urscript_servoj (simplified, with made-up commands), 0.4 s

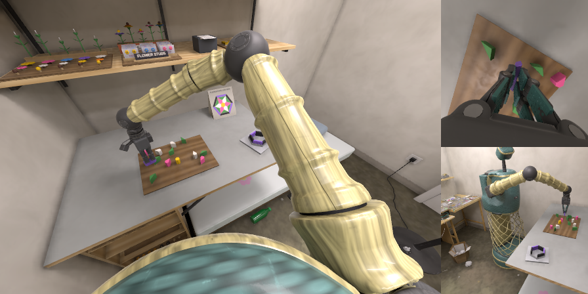R joints 115 -3 58 88 -60 -60 -42, 680 251 101, 0 1 -100, 88 47 1, 9. Torso joints 580. Base. Head -10 44. Camera 131 -15 653, 71 -13 -70, -18 -98 0
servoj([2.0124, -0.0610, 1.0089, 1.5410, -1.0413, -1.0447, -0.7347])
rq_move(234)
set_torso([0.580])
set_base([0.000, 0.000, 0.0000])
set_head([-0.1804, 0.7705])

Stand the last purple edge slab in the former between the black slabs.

servoj([2.0114, -0.0569, 1.0115, 1.5420, -1.0413, -1.0491, -0.7324])
rq_move(240)
set_base([0.000, 0.000, 0.0001])
